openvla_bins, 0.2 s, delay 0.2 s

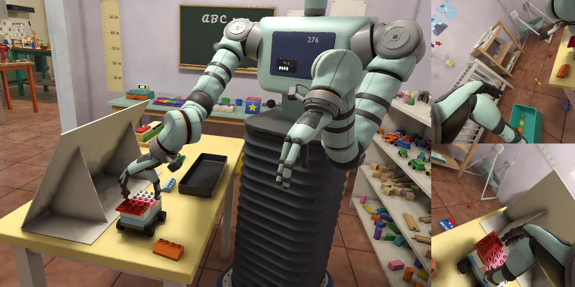R -177 122 683, -5 90 42, -100 -8 5, 62, tips 13 3 105, 18 77 106, 3 77 105. L 143 51 519, -5 94 33, 61 -24 75, 81, tips 13 10 103, 18 -89 104, 3 -90 105. Base. Camera 457, 5 -94 -33

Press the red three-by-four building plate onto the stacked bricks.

134 130 130 139 116 125 153 128 127 128 128 127 127 128 127 128 128 128 128 128 128 128 255 128 128 128 128 128 128 128 128 128 128 128 128
